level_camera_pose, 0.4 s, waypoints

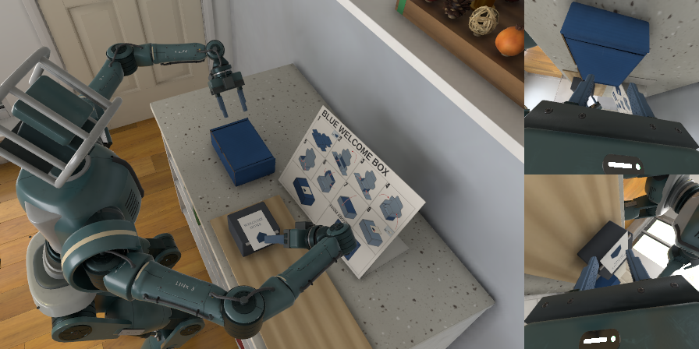R 38 991 596, -72 60 34, -69 -64 -34, 50. L -93 953 1079, 30 75 -59, 91 -3 42, 60. Base. Camera 1093, 0 77 64, 100 0 0
R509748399428560534431436466050 L477738520530575441591497542060 B500500500

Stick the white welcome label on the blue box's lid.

R507749401428560535431436467050
